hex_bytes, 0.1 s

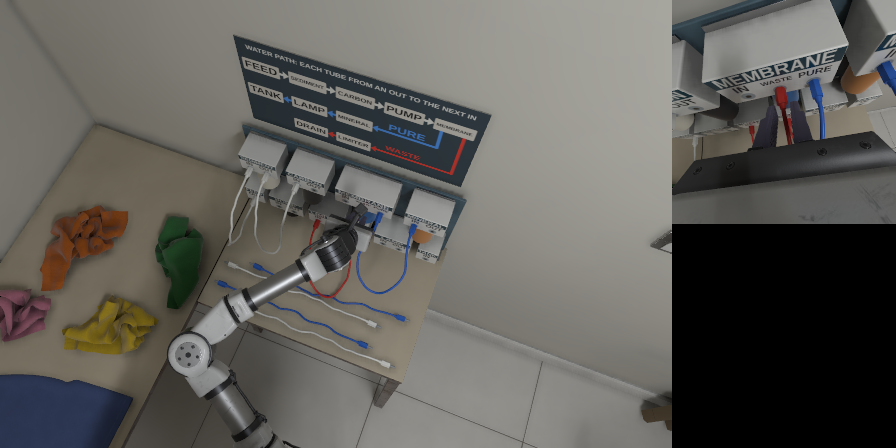R 46 1263 572, 27 68 68, 93 0 -37, 19. Base. Camera 1535, -1 91 40, 100 1 0

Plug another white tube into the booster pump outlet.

7FE7FD7F0809815806B58800800800
